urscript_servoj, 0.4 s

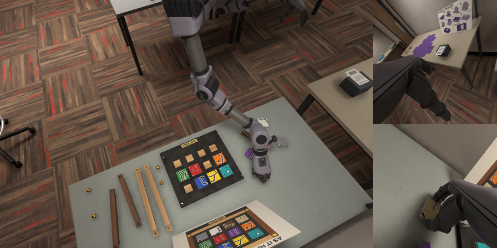R joints 12 6 52 -34 -46 76, 487 -407 16, 0 0 -100, 56 -83 0, 47, tips 15 16 124, 23 78 125, 5 79 125, -11 40 63, -27 38 57. L joints -7 20 133 9 -90 22, 410 340 311, 0 0 -100, -98 -18 0, 96, tips 15 12 123, 26 -105 124, 5 -106 125, -16 -106 122, -40 -102 103. Torso joints 647. Base. Camera 304 -801 1031, -22 44 -87, 92 38 -5
servoj([0.2055, 0.1028, 0.8997, -0.5937, -0.8107, 1.3247]) # right
rq_move(130) # right
set_thumb([0.015, 0.016, 0.124]) # right
set_index([0.023, 0.078, 0.125]) # right
set_middle([0.005, 0.079, 0.125]) # right
set_ring([-0.011, 0.040, 0.063]) # right
set_little([-0.027, 0.038, 0.057]) # right
servoj([-0.1203, 0.3522, 2.3264, 0.1523, -1.5634, 0.3851]) # left
rq_move(0) # left
set_thumb([0.015, 0.012, 0.123]) # left
set_index([0.026, -0.105, 0.124]) # left
set_middle([0.005, -0.106, 0.125]) # left
set_ring([-0.016, -0.106, 0.122]) # left
set_little([-0.040, -0.102, 0.103]) # left
set_torso([0.647])
set_base([0.000, 0.000, 0.0000])

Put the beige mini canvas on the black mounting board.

servoj([0.1493, 0.1121, 1.0639, -0.5307, -0.8802, 1.2086]) # right
rq_move(170) # right
set_thumb([0.016, 0.033, 0.121]) # right
set_index([0.022, 0.067, 0.124]) # right
set_middle([0.005, 0.069, 0.123]) # right
set_ring([-0.011, 0.041, 0.058]) # right
set_little([-0.027, 0.039, 0.053]) # right
servoj([-0.1211, 0.3515, 2.3269, 0.1517, -1.5634, 0.3847]) # left
set_base([0.000, 0.000, 0.0001])
